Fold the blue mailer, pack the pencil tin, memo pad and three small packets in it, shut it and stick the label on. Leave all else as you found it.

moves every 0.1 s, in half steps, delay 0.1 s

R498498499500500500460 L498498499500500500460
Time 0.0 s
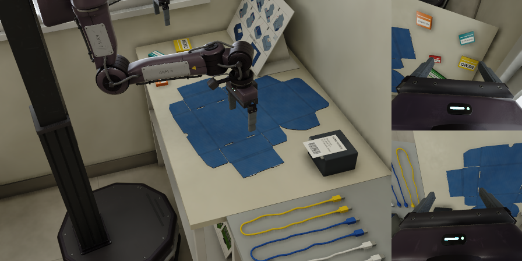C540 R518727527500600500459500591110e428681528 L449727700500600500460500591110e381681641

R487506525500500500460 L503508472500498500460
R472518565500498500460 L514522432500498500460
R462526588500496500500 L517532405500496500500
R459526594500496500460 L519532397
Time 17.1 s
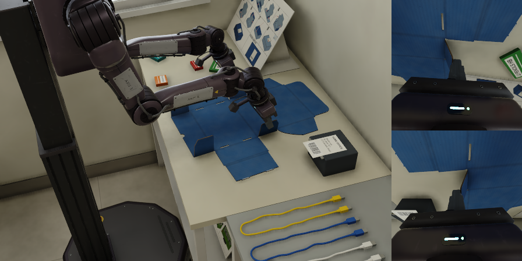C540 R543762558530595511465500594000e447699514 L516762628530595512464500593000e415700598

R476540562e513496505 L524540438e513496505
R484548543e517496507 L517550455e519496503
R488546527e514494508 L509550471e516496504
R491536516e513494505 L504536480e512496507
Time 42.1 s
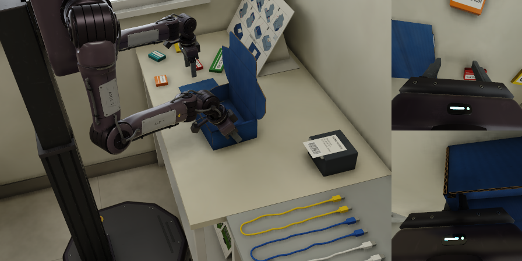C540 R517773556545588516468500595009e428702489 L475772666500600500468500595076e404702611

L500504500e496500512
L499520493500498500500e497500510
L499532488500496500500
L501530485
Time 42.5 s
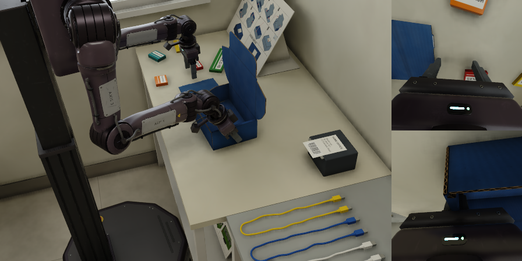C540 R517773556545588516468500595009e428702489 L475775665500600500467500595076e403701614

L505518487500498500500
L506508485
L508506481
L506502485
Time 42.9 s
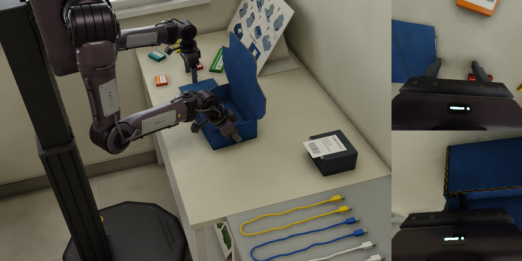C540 R517773556545588516468500595009e429702489 L475777663500600500466500594076e403701614

L506498489
L506490489
L504478488
L504468484
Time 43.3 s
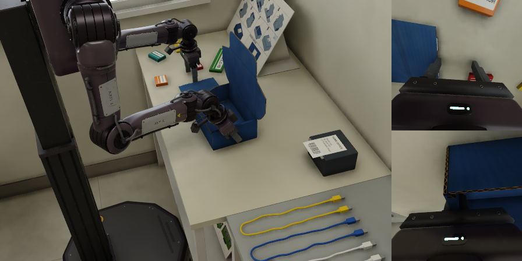C540 R517773556546588515468500595009e428702489 L475776663500600501466499594075e402702613

L506462480
L510454473
L514450462
L518454450
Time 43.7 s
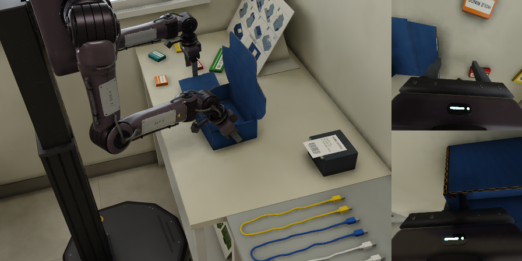C540 R517773556545588516468500595009e428702489 L476766660500600501466499594075e401702611

L515464456
L499490502
L483520548
L481550553
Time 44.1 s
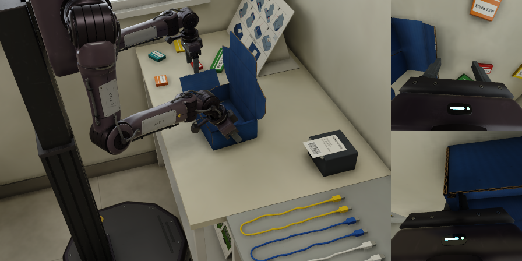C540 R517773556545588516468499595009e428702489 L477761657500600501466500594076e401702609

L487570536
L495566513
L503550495
L508526481
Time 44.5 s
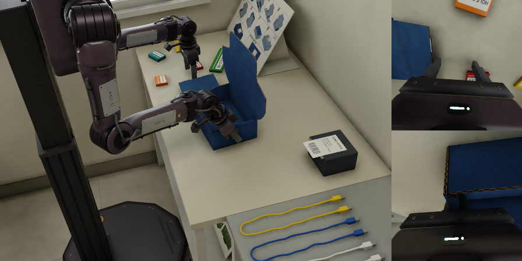C540 R517773556545588516468500595009e428702489 L475775664500600500466500594076e403702613

L511502476501500498500
L510480473502500492500
L512468465506500485500
L516466454508500481500
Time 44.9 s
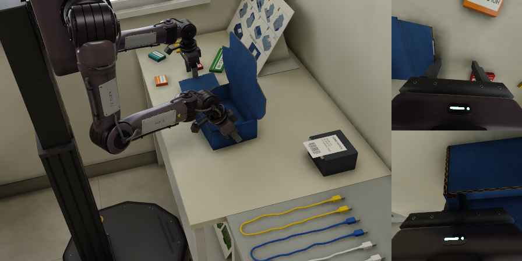C540 R517773556545588515468500595009e428702489 L476774660505600501466500594075e401702611

L518472441506502480500
L522480425507502479500
L525484416508502477500
L521472423504504475500e443496467
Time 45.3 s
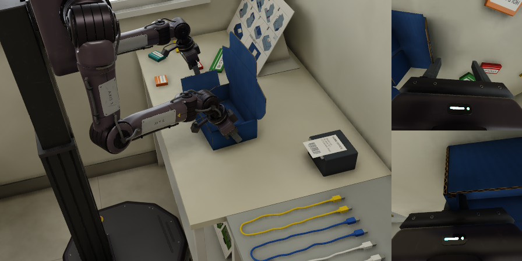C540 R517773556545588516468500595009e429702489 L481765649522597507465501594076e393703602

L519452435501506473500e455494458
L525444432496508473500e474492443
R499534490 L530456423492508477500
L534472416488510484500e500492462
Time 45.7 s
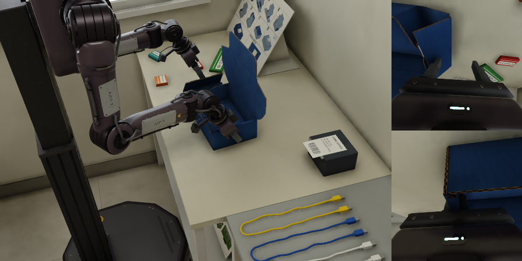C540 R517773556545588516467500594009e428703489 L486755634541591504469509595076e384702592

L534486416486508492500e499498493
L530504423490506497500e494502515
L525518436494504499500e495502518
L518526450e496502516
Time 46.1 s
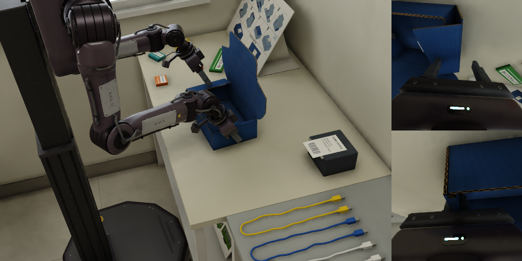C540 R517773556545588516467500594009e428702489 L492754617546589495475518595076e383701590

L515526460500500500474e498502517
L512520470504498502500
L510512478507498504472
L509512487512496504500
